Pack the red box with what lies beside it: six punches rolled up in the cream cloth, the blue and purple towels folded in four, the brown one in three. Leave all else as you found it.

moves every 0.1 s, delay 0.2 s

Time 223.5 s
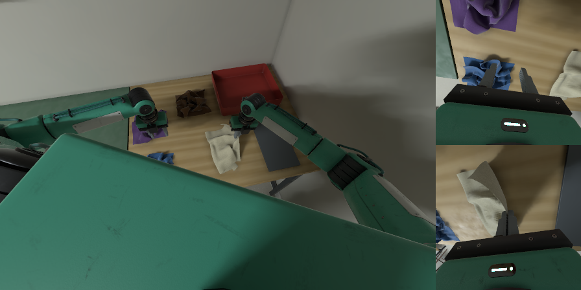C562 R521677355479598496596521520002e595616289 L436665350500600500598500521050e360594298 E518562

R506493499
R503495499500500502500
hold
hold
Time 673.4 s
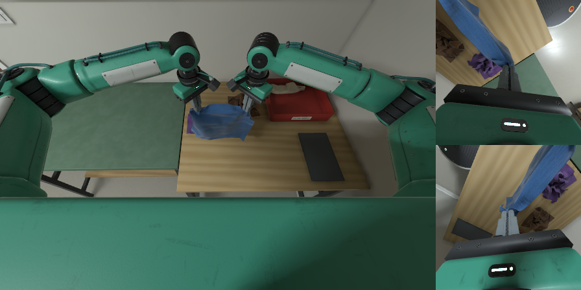C560 R526622358495600500423496564003e613577321 L481621358506600501424505435003e391572324 E500560

R500499499502471500500 L500499499502529500500
R500499499501473500500e499494502 L500499498501527500500
R500499499501476500500 L500499498501524500500
R500499499501480500500 L499499499501520500500
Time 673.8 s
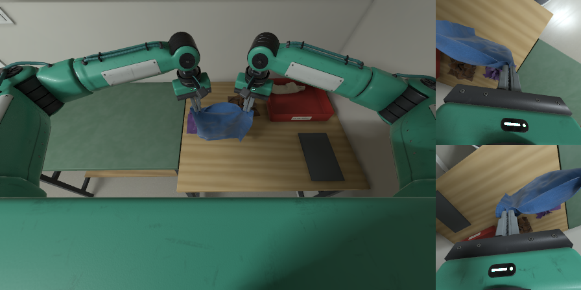C560 R526622358495600500403495523003e614575321 L481621358505600501403505475003e391571325 E500560

R500499498501488500500 L500499499501511500500
L500499499
hold
L500499499500500500500
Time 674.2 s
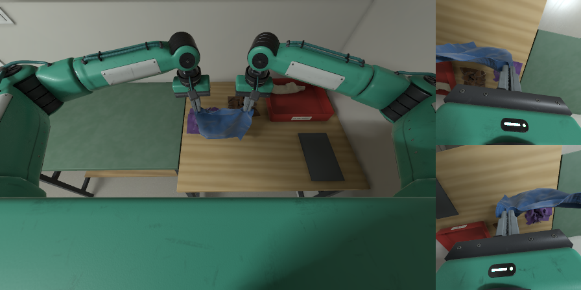C560 R526622358495600500400495499003e614574322 L481621358506600500400506499003e391570325 E500560

hold
hold
hold
hold
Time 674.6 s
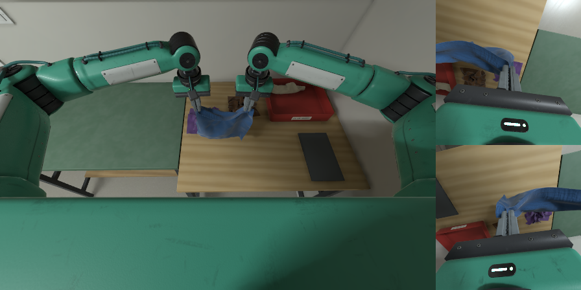C560 R526622358495600500400495499003e614574322 L481621358505600500400506499003e391570325 E500560

hold
hold
hold
hold
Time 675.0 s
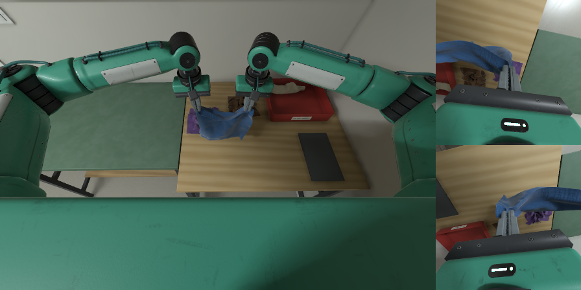C560 R526622358495600500400495499003e614574322 L481621358506600500400506499003e391570325 E500560

hold
hold
hold
hold
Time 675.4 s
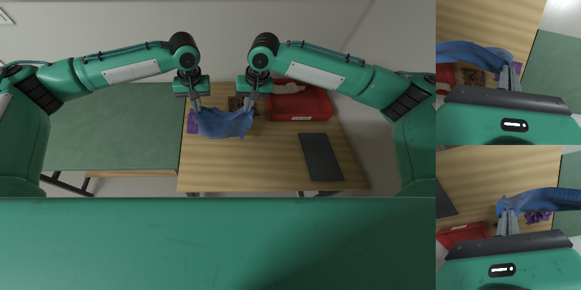C560 R526622358495600500400495499003e614574322 L481621358505600500400506499003e391570325 E500560

hold
hold
hold
hold
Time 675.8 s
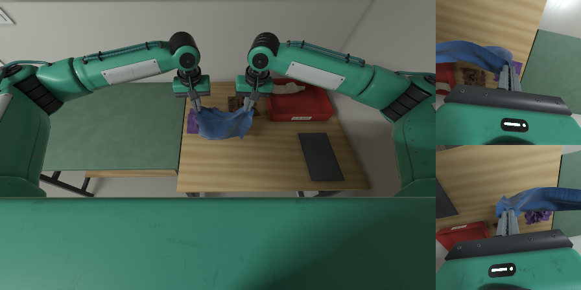C560 R526622358495600500400495499003e614574322 L481621358505600500400506499003e391570325 E500560

hold
hold
hold
hold
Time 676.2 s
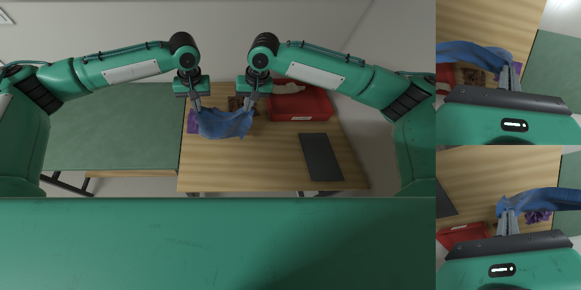C560 R526622358495600500400495499003e614574322 L481621358506600500400506499003e391570325 E500560

hold
hold
hold
hold
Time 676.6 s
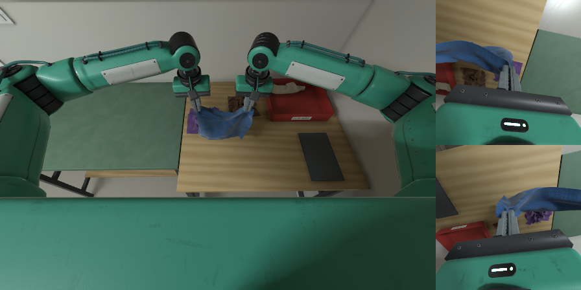C560 R526622358495600500400495499003e614574322 L481621358506600500400506499003e391570325 E500560

hold
hold
hold
hold
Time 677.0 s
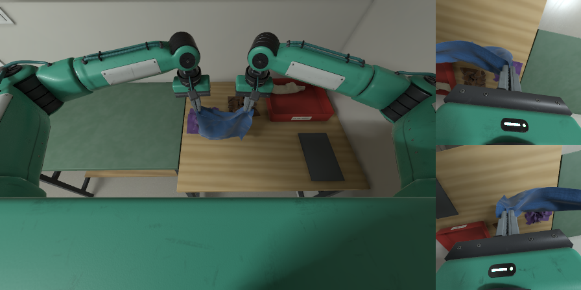C560 R526622358495600500400495499003e614574322 L481621358506600500400506499003e391570325 E500560

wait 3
R501500499 L498499498
R502500499500500499500 L497499498
R503499499 L497499499500500501500
R503498499500500499500 L497499499
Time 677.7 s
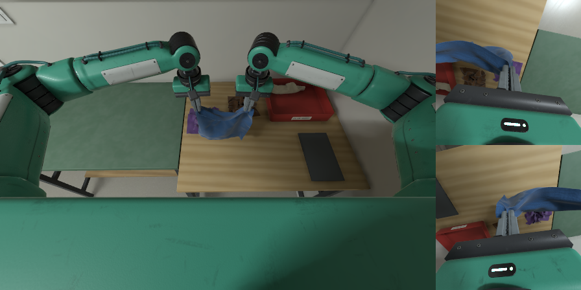C560 R526622358495600500400495499003e614574322 L481621358505600500400505499003e391570325 E500560

R504499499500500499500 L497499499500500501500
R504499498 L496499499
R503499498500500499500 L496499499500501501500
R503499499 L496499498e501496501
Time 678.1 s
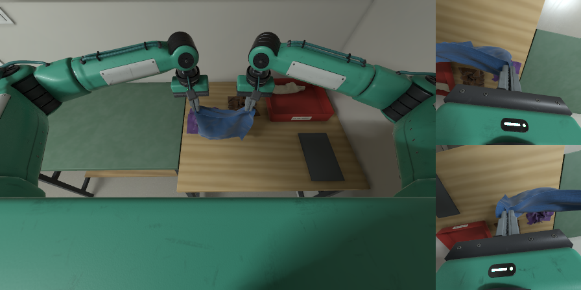C560 R527622358496600500400496499003e615573321 L480621358505600500400505498003e390570324 E500560

R503499499500500499500 L497499498501500501500
R500499499500500500500 L500499499500500500500
R499499499500500499500 L500500499500500501500
R500500499
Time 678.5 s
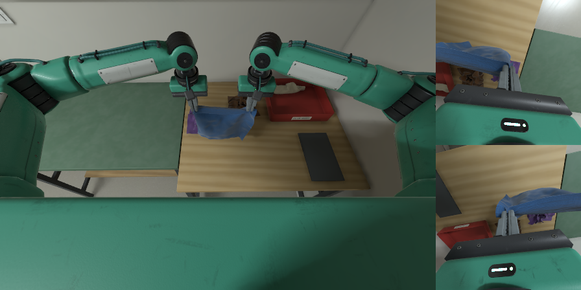C560 R528622358497600500400497499003e615573321 L479620358503600501400503499003e389569324 E500560

hold
hold
hold
hold
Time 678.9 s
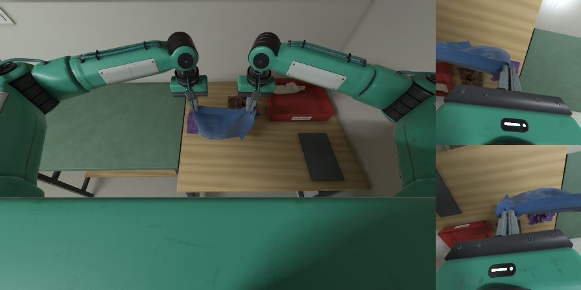C560 R528622358498600500400498499003e615573321 L479621358503600501400503499003e390569324 E500560

hold
hold
hold
hold
hold
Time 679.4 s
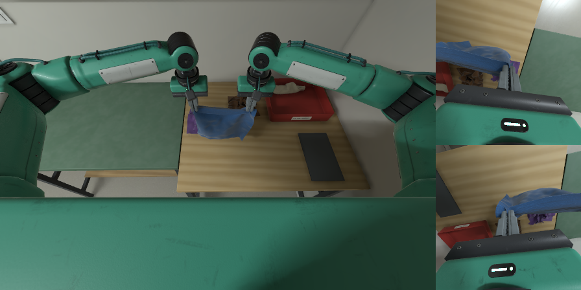C560 R528622358498600500400498499003e615573321 L479621358503600501400503499003e390569324 E500560

hold
L499499499500492501500
L500499499500485501500
R501499499 L500499498500479500500
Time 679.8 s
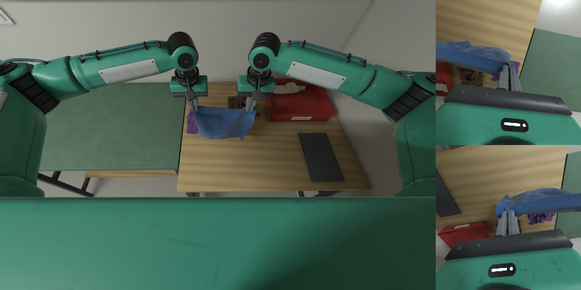C560 R528622358498600500400498499003e615573321 L479621358503600501400503498003e390569324 E500560

L500499498499475500500
L500499499499472500500
L500499499500472500500
L500499499500472500500
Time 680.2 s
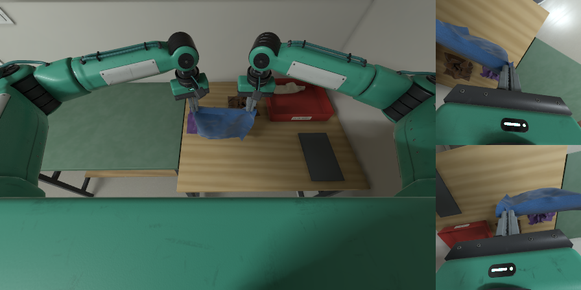C560 R528622358498600500400498499003e615573321 L479621358502600500406502466003e390570324 E500560

L499499499499473501500
L499499499499476501500
L499499499500481501500
L499499499500489500500
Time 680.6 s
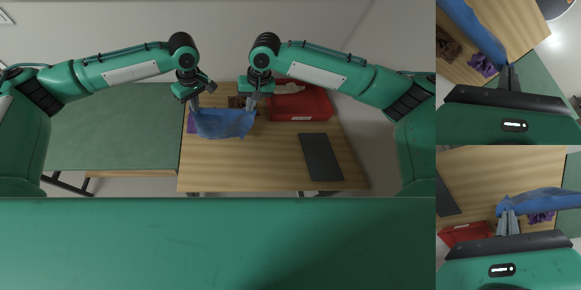C560 R528622358497600500400497499003e615573321 L479621358503600500427502432003e391572324 E500560

hold
hold
R501499494501499499500 L498499494500498501500
R501499488501498499500 L499499488500496501500
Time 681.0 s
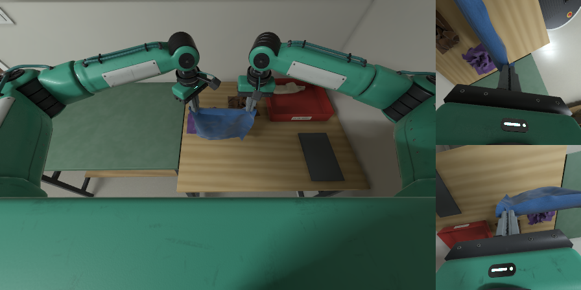C560 R528622358497600500400497499003e615573321 L480621358503600500437502423003e391572324 E500560

R501499482500496499500 L500498483500495501500
R501499479500495499500 L500498480500494501500
R501500477500495498500 L500500477500493501500
R500501475500495498500 L500501475500492501500e497501498
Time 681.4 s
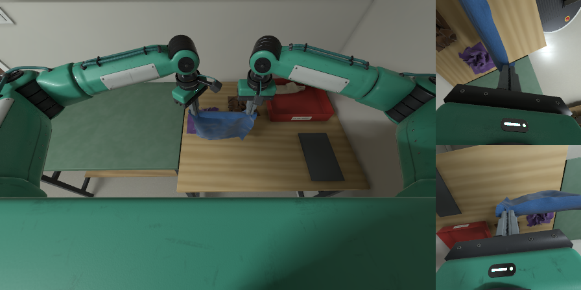C560 R528622353498600500400498495003e616573321 L480620353502600500442502419003e390573324 E500560

R500502473500494499500 L499503473500491501500e497501498
R500504472500493499500 L500504472500490501500
R500506471500493499500 L500506471499490501500
R500507471500493499500 L500507472499490501500
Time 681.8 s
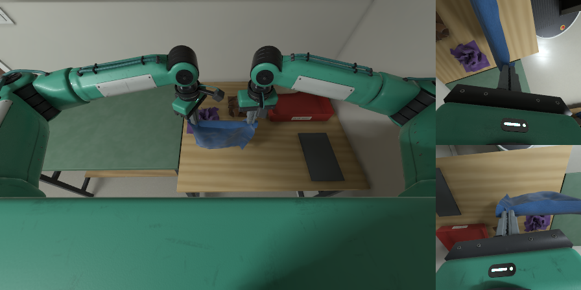C560 R528623343499600501401499487003e618574319 L480621343502600501452502412003e388573323 E500560

R500509472500493499500 L500509473500490501500
R500511474499494499500 L501511474500490501500
R500512476499494499500 L500513476499491501500
R501513478500494499500 L500513478500491501500
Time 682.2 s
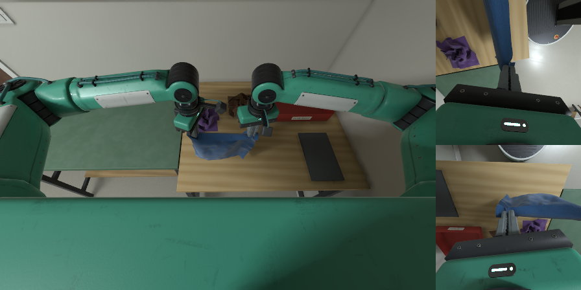C560 R528626332500600501403500476003e619576318 L480625331501600501466501406003e388577322 E500560

R501513481500495499500 L500512480500492501500
R500512484500495500500 L500511483500493500500
R500511486500496500500 L500511486500494500500
R500509490500497499500 L499510490500495501500
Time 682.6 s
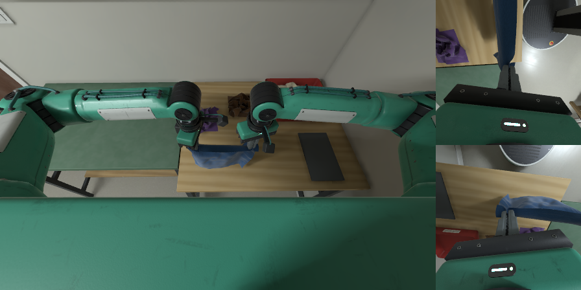C560 R528632324501600500405501469003e620580316 L481631323500600500478500402003e388582320 E500560

R500510496 L499510496500499501500
R500511501500500500500 L499511501500502500500
R501512505500501500500 L499512505500503500500
R501512508500502500500 L499512507500503500500
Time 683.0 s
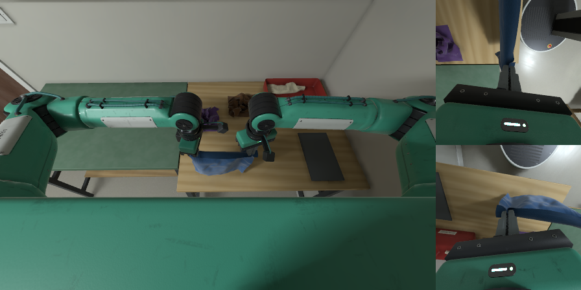C560 R528636321501600500406501465003e620582315 L481635320499600500483500401003e388585319 E500560

R500512510500502500500 L500512510500504500500
R500511512501502500500 L500512513500504500500
R500511515501502500500 L499511515500504500500
R500511517500503500500 L499510517500505500500
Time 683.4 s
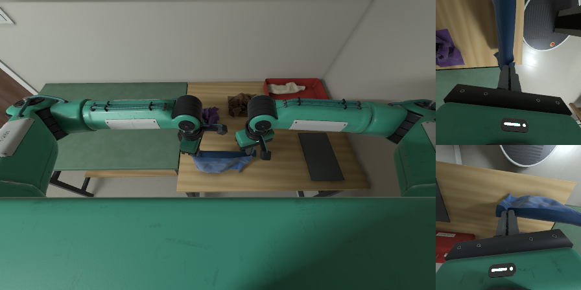C560 R528642325501600500405501468003e620585314 L481641324500600500477500403003e388587318 E500560

R500510519500503499500 L499510519500505500500
R500510520500503499500 L499511520500505500500
R500510520500503500500 L499511520500505500500
R501511520 L499512520501505500500
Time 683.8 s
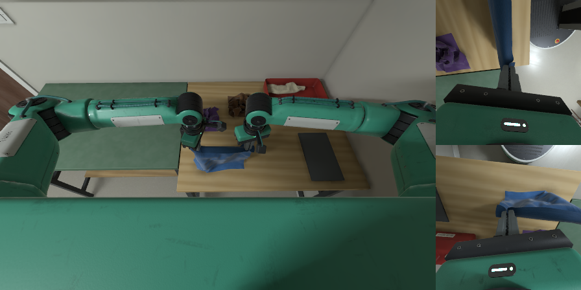C560 R528646332501600500404501471003e619586315 L480645331500600500471499404003e388587318 E500560

R501513520501502500500 L499513520501506500500
R501514520501503500500 L499514520500506500500
R500515520501503500500 L499515520500506500500
R500515520501503500500 L499516519501506500500e507499504
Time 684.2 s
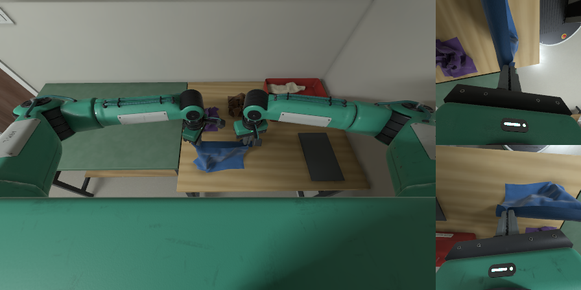C560 R528653342501600500403501475003e617588315 L480652341500600500462500407003e390588319 E500560

R501516519500503500500 L498516519501506501500e508500504
R501516518500503499500 L499515519501505500500
R501516518501503499500 L499516518500505500500
R501515518501503500500 L499516518500506500500
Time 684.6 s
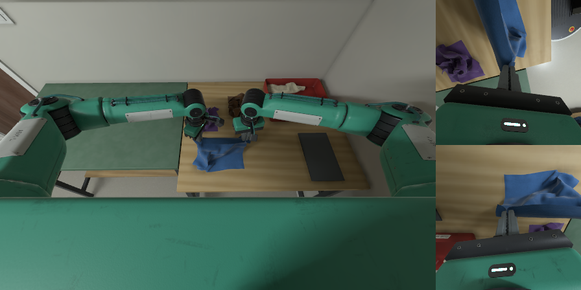C560 R528660350501600500402500479003e614590316 L480659349499600500455500411003e393589320 E500560

R501516517500503500500 L499516517500506500500
R501516516500503500500 L499516516501505500500
R501515515501503500500 L498515515501505501500
R501515514501503499500 L498515514500505501500
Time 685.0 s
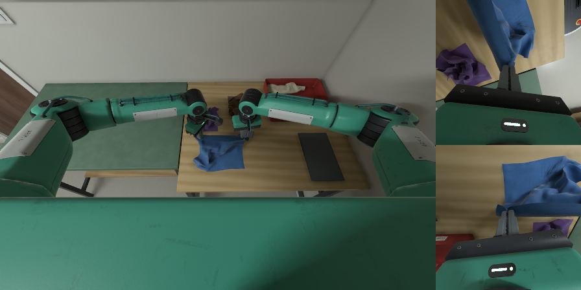C560 R528667358501600500401500484003e610593317 L480666357500600499447499415003e396591321 E500560

R500514513 L499515513500505500500
R501514512500502499500 L499514512501504500500
R501513510500503500500e490503504 L498513510501504500500
R501512509 L499512508500504500500
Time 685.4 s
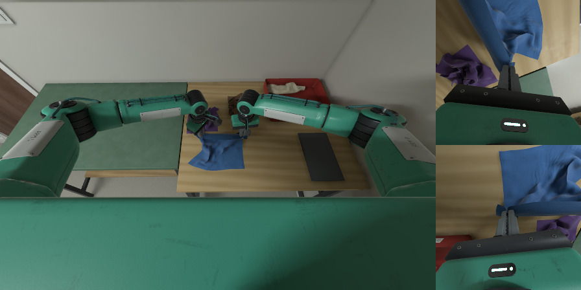C560 R528674364501600500401501487003e606595318 L480673363500600499441500419003e400593321 E500560

R501511507501502500500 L499511507500503501500
R501510506 L499509506501502501500
R501505503 L499505503
R501501500500501499500 L499501500500501500500
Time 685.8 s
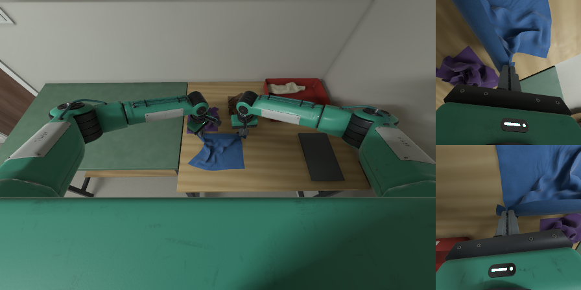C560 R528679368500600500401500490003e603597319 L480678367499600500437499422003e403595322 E500560

hold
hold
R501502498 L499502498
R501505496 L499506496
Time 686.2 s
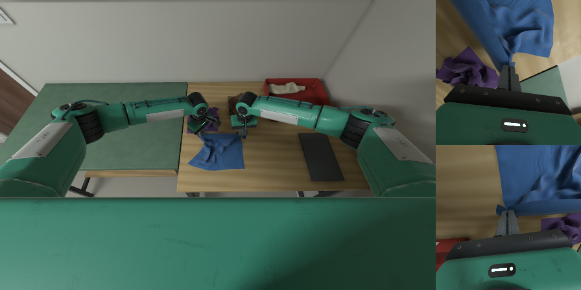C560 R528680369501600500400501491003e602598319 L480679368500600500436500423003e404596322 E500560

R502508495 L499509495
R502510494 L499510494
R502511494 L499511493
R502511494 L499511493
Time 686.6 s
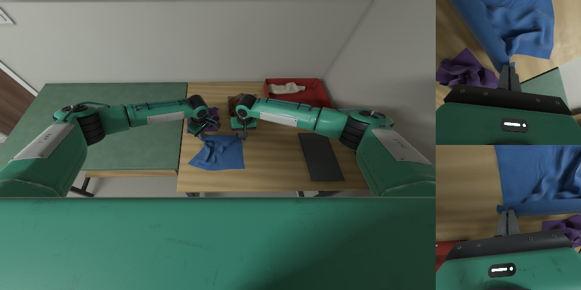C560 R528683368501600500400501491003e602599318 L480682367500600500436500423003e404597321 E500560

R502510494 L499510494
R502507495500500499509 L499507495500499501510e504501501
hold
R501499498500500500517 L499498499500500500522
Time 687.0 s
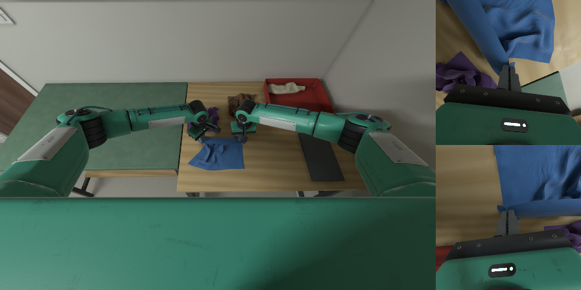C560 R528688366501600500400501491003e602601317 L480687365500600500436500423003e404600320 E500560

R500497498 L500497498
R500496499501500500512 L500496499500500500511
R499496499 L500496499
R499496499500501500500 L501496499
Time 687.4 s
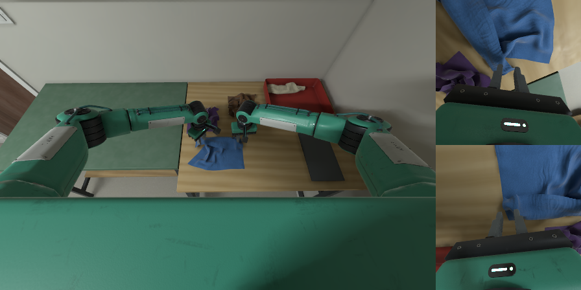C560 R529688365501600500400501490034e602602317 L480687364500600500437499423034e404599320 E500560

R500495499500505500500 L500495498501498500500
R500494499500509500500 L500494499501495500500
R500493498500511500500 L500494499500493500500
R499493498500512500500 L500493498500493500500
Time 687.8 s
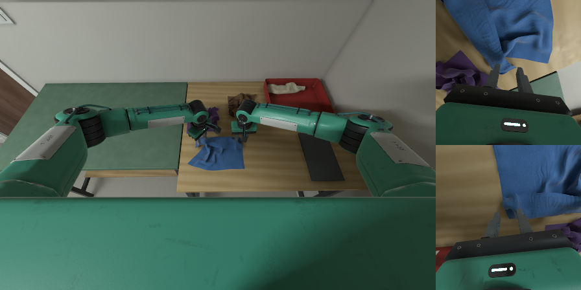C560 R529687365501600501400501495036e602601317 L480686364499600500438500421036e404599320 E500560

R499493498500512500500 L499493498500493500500
R500493498500513500500 L499493498500493500500
R500493497500514500500 L499493497500492500500
R500494496500514500500 L499494497500491500500
